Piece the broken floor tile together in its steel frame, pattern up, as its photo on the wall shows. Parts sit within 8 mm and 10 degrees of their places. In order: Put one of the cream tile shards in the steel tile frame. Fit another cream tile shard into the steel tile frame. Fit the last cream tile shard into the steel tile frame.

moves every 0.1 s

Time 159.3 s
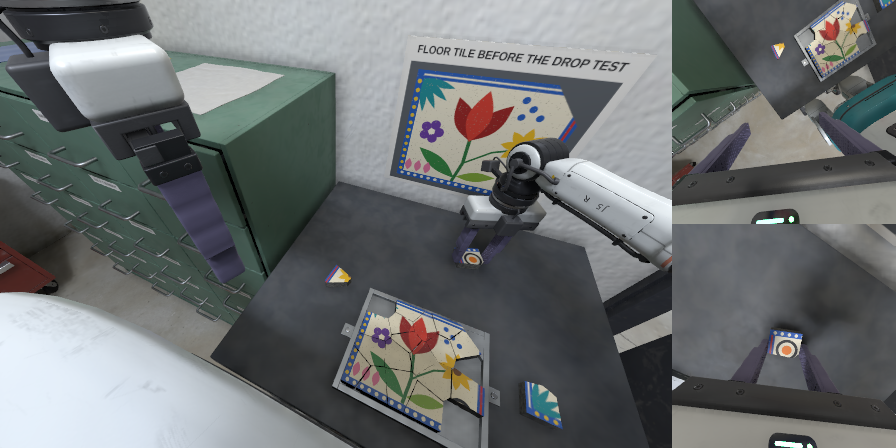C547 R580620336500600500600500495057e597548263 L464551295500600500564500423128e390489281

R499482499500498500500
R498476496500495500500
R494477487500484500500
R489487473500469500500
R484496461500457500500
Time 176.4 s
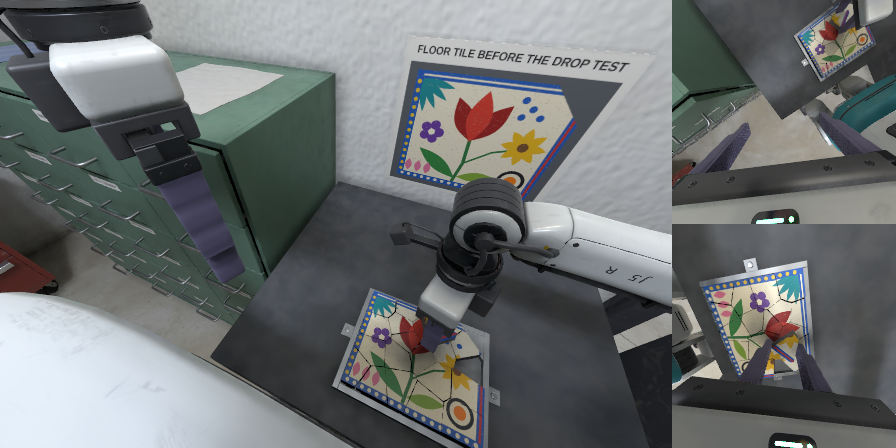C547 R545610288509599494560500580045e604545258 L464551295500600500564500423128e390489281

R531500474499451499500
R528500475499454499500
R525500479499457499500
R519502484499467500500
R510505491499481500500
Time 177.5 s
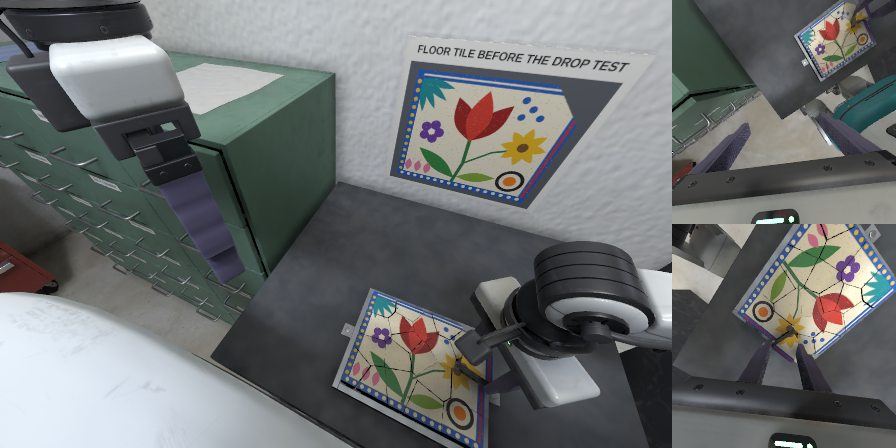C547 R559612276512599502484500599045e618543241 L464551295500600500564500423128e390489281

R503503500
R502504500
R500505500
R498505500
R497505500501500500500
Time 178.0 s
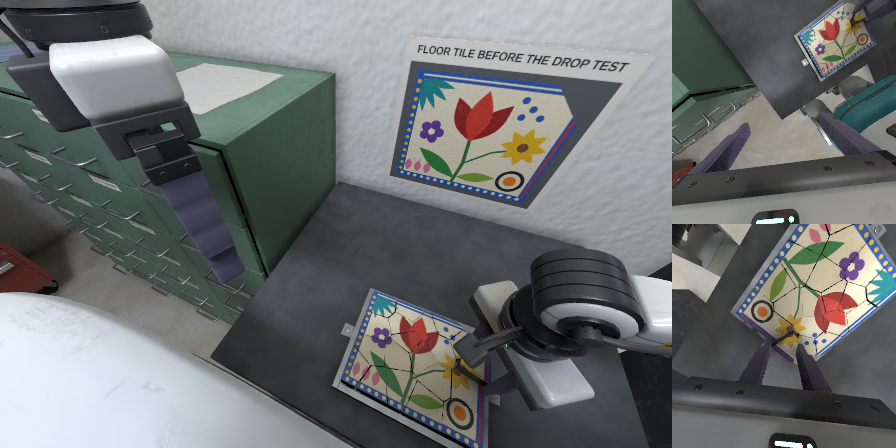C547 R559615276512599502484500599045e618545241 L464551295500600500564500423128e390489281

R497505501
R498504501
R499504501
R500503500
R501502500
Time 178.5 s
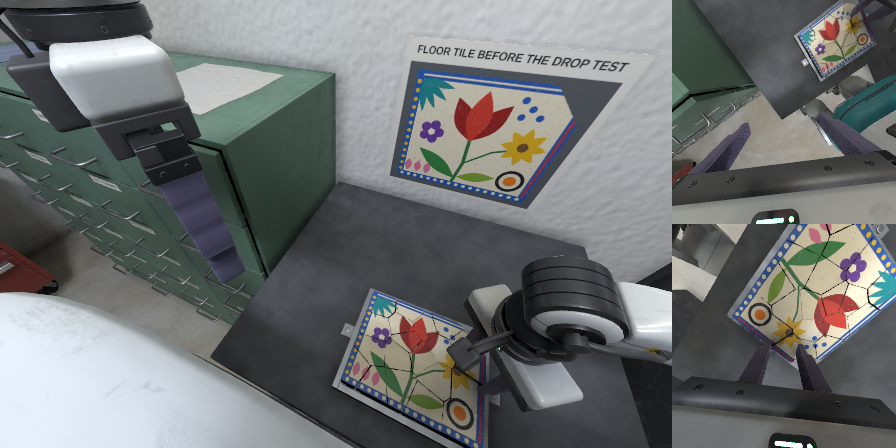C547 R559617276512599502484499599045e618546241 L464551295500600500564500423128e390489281

R501501499
hold
hold
R500500500
hold
R500500500500500500530
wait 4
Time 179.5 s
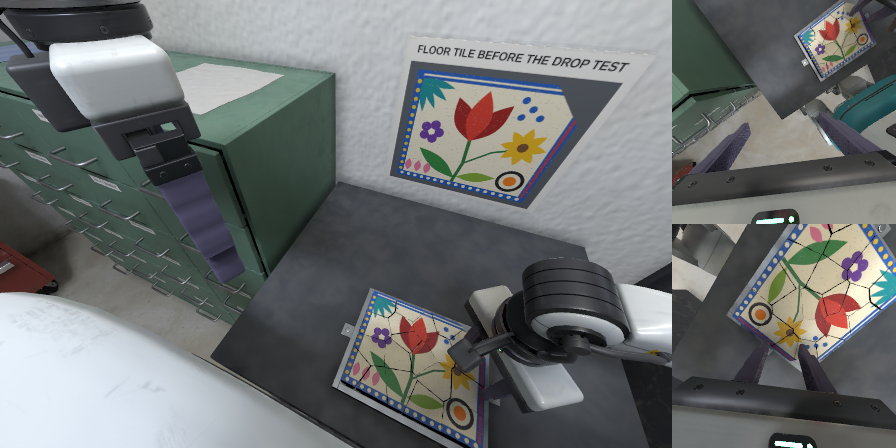C547 R559617276512599502484499599064e618546241 L464551295500600500564500423128e390489281

hold
hold
hold
R500497500
R500492500
R500483500499500502500
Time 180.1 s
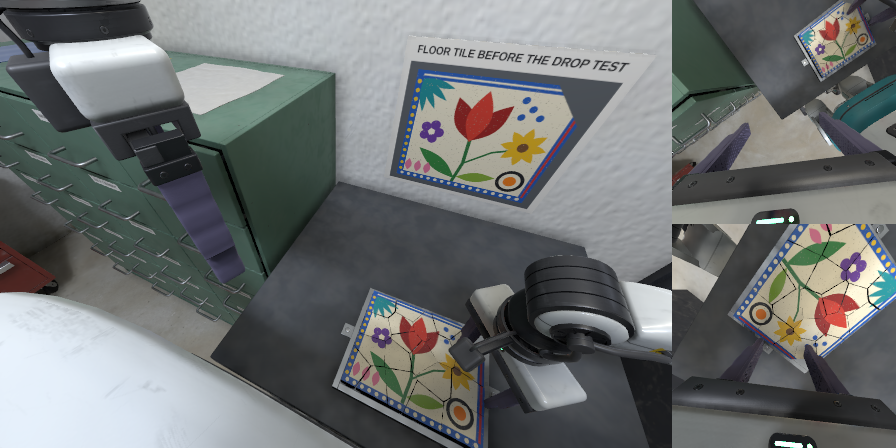C547 R559616276512599502484500599075e618545241 L464551295500600500564500423128e390489281

R500472501499500508500
R500466500498500510500
R500465499499500507500
R500471500499500503500e502484497
R500479500e501487500
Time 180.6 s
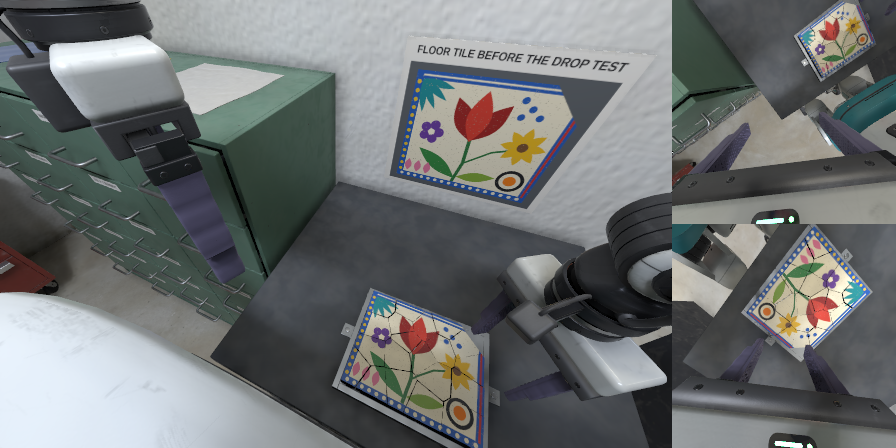C547 R559599276500600500484500599075e622538235 L464551295500600500564500423128e390489281

R500488500e499491501
R500496500e500498501
hold
hold
hold
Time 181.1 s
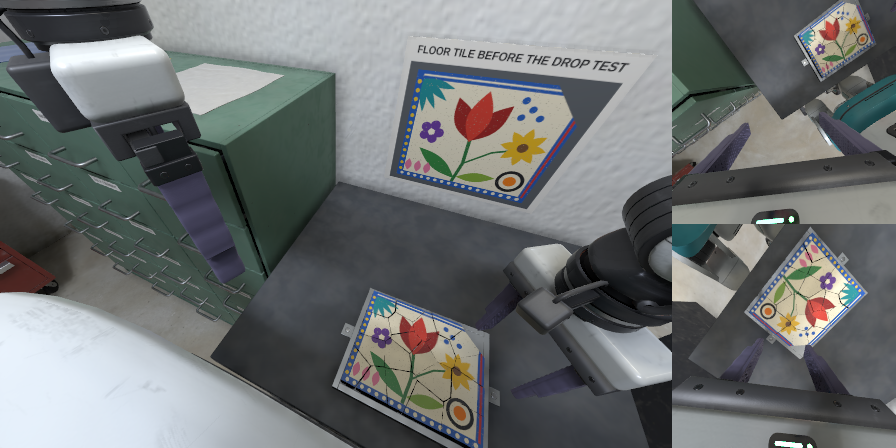C547 R559596276500600500484500599075e622536236 L464551295500600500564500423128e390489281

hold
hold
hold
hold
hold
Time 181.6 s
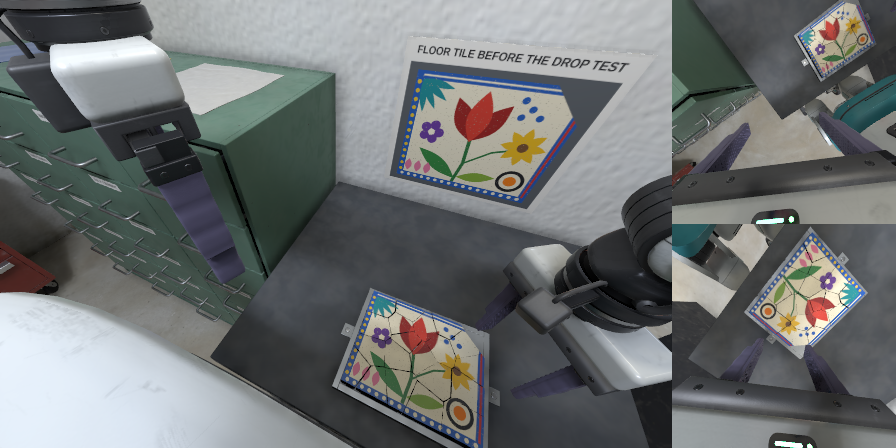C547 R559596276500600500484500599075e622536236 L464551295500600500564500423128e390489281

hold
hold
hold
hold
hold
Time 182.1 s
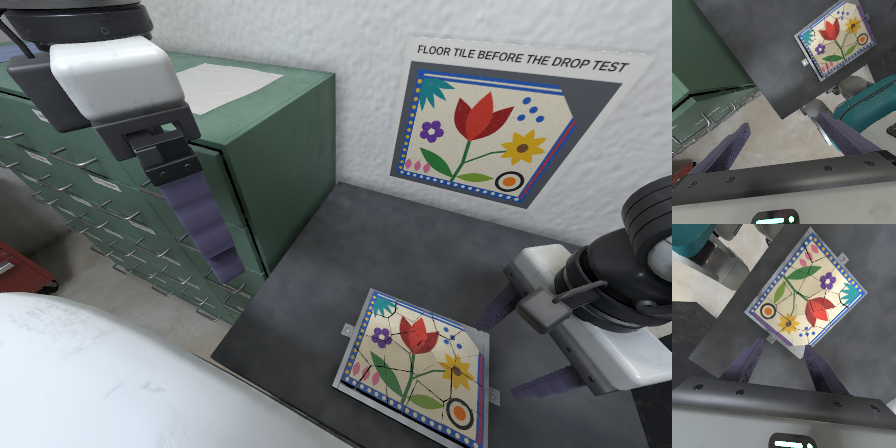C547 R559596276500600500484500599075e622536236 L464551295500600500564500423128e390489281

done
